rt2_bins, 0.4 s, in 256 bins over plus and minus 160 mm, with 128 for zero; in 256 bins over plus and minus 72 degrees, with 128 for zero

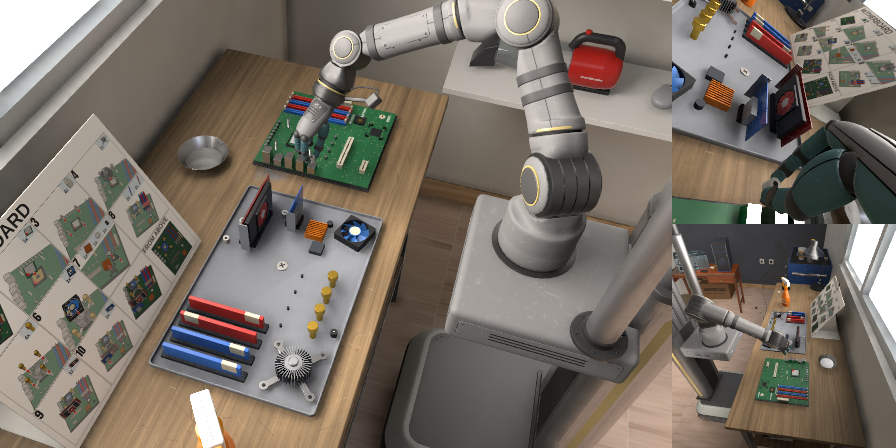R 504 -63 72, 0 1 -100, 50 86 1, 1, tips 13 29 105, 13 49 106, 5 37 56. Base. Camera 207 797 926, 18 -63 -76, -95 -31 3

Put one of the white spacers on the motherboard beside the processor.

0 177 100 121 127 128 113 255 128 128 128 128 128 128 128 128 128 128 128 128
